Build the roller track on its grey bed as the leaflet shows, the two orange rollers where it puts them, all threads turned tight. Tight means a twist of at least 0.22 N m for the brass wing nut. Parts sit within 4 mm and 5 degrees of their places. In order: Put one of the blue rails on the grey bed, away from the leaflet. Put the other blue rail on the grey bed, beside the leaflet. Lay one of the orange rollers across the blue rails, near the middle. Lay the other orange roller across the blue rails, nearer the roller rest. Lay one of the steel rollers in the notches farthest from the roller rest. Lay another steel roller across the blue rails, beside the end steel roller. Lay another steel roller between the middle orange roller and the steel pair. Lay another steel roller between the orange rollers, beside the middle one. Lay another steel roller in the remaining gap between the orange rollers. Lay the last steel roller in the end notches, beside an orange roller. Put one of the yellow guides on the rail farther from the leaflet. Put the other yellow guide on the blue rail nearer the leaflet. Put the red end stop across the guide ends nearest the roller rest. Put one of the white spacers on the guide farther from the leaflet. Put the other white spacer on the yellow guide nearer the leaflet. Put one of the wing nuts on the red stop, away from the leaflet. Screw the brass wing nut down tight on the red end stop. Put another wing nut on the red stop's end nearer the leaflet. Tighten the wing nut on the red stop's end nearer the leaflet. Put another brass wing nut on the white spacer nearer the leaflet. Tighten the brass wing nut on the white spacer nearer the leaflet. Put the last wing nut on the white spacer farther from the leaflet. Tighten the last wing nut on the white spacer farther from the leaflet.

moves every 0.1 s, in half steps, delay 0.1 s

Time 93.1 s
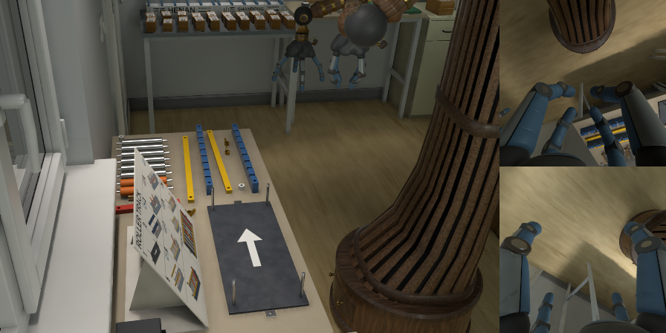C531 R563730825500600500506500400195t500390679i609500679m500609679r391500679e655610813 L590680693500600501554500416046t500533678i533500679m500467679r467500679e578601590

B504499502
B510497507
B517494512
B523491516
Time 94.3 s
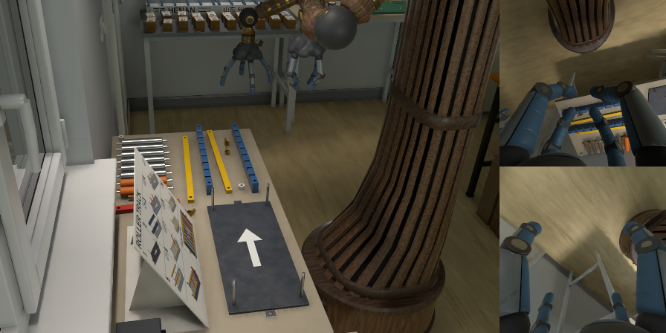C531 R495730808500600500525500403195t500390679i609500679m500609679r391500679e587610815 L546680685500600500569500427046t500533678i533500679m500467679r467500679e554601581

B552483535
B551484534
L503498498 B548484532
B544486530
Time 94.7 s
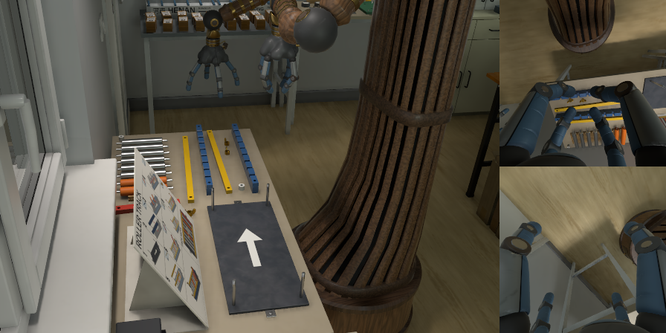C531 R464730796500600500534500406195t500390679i609500679m500609679r391500679e559610812 L526680678500600500575500434046t500533678i533500679m500467679r467500679e544601576

B540487528
B535488524
B530490520
L504498499500500500500 B524492516
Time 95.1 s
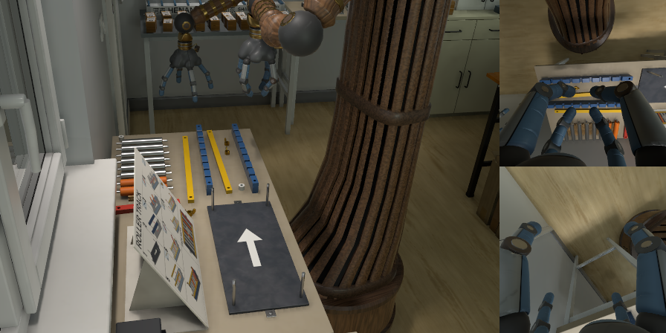C531 R438730783500600500541500409195t500390679i609500679m500609679r391500679e530610806 L509680670500600500580500440046t500533678i533500679m500467679r467500679e535601570

L504498499 B517494511
B509496506
hold
hold
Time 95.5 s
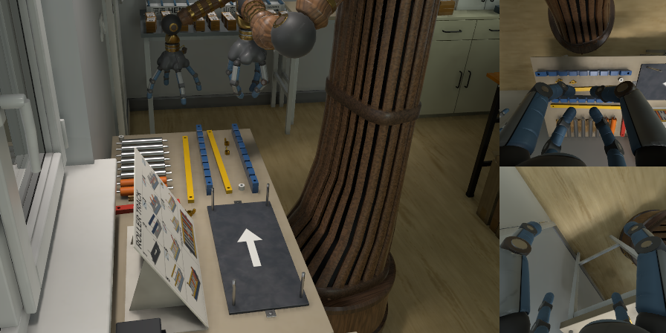C531 R428730778501600500544500410195t500390679i609500679m500609679r391500679e518610803 L503680667500600500582500442046t500533678i533500679m500467679r467500679e531601567

hold
hold
hold
R499500498 L499500498
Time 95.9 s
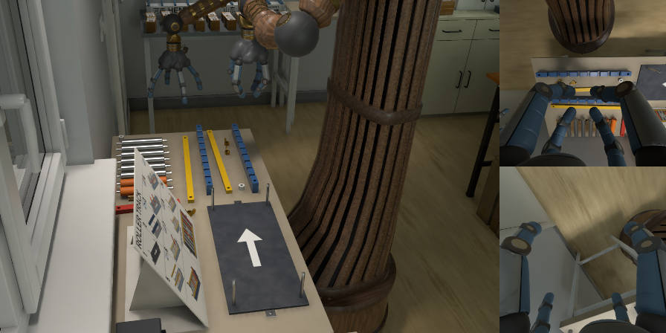C531 R429730778500600500544500410195t500390679i609500679m500609679r391500679e517610803 L504680667500600500582500442046t500533678i533500679m500467679r467500679e531601567

R502502499 L502502499
R504508499e497512500 L504510499e498512501
R506520501e497526500 L507522500e498526501
R503532500e496538498 L506534501e498538501
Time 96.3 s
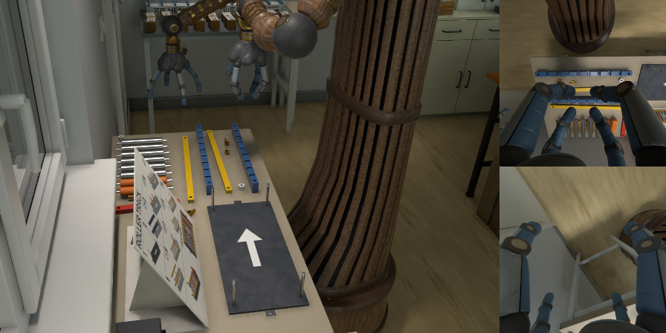C531 R429733778500600500544500410195t500390679i609500679m500609679r391500679e517613803 L503683667500600500582500442046t500533678i533500679m500467679r467500679e531604567

R502540499e494542495 L502542499e500542503
R502550499e492544493 L502552499e500544503
R502548499e492544493 L502550499e500544503
R502542499e495542496 L503542498e498542501
